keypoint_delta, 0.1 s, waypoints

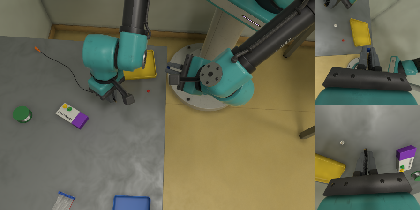R -115 695 335, -1 99 -14, -60 -12 -79, 7. L 75 594 374, -67 50 56, 24 -56 79, 7. Camera 1533, 5 91 40, 100 -5 0

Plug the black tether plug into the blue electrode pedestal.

R464474549543491476550495487 L421518523494500492504497506
